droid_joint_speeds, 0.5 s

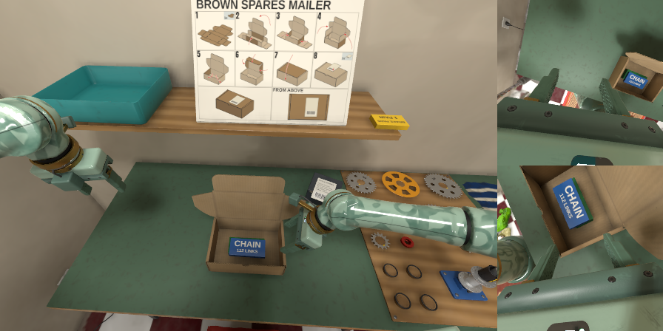R joints 47 53 -83 109 76 -51 2, 371 -153 150, 16 47 -87, 93 -37 -3, 74. L joints 85 63 -86 116 108 -99 83, 438 294 357, 21 -1 -98, -1 -100 1, 68. Torso joints 514. Base. Head -6 45. Camera 103 -9 737, 70 -7 -71, -11 -99 0

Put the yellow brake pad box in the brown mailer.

[0.00, 0.70, 0.14, 0.30, 0.15, 0.03, 0.35, 0.22, 0.00, 0.00, 0.00, 0.00, 0.00, 0.00, 0.00, 0.39, 0.000, 0.000, 0.000, 0.000, 0.00, 0.00]
